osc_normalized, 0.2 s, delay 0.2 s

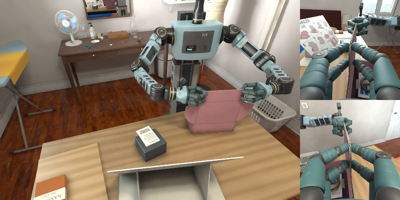R 590 -89 1040, 13 99 -7, 99 -13 -4, 0, tips 19 -8 128, 19 6 127, -19 6 128, -19 -7 128. L 590 95 1041, 14 -99 -8, -99 -14 3, 0, tips 19 9 131, 19 -7 132, -19 -7 132, -19 13 131. Base. Camera 1245 -376 1520, -80 4 -60, 6 100 -2

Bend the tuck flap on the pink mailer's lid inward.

[-0.055, -0.002, -0.011, -0.003, -0.211, -0.013, 1.00, 0.000, 0.000, 0.000, 0.000, 0.000, 0.000, 0.000, 0.000, 0.000, 0.000, 0.000, 0.000, -0.059, -0.001, -0.006, -0.003, -0.234, 0.001, 0.99, 0.000, -0.012, -0.008, 0.000, 0.012, -0.011, 0.000, 0.008, -0.005, 0.000, 0.000, 0.000, 0.000, 0.000, 0.000]
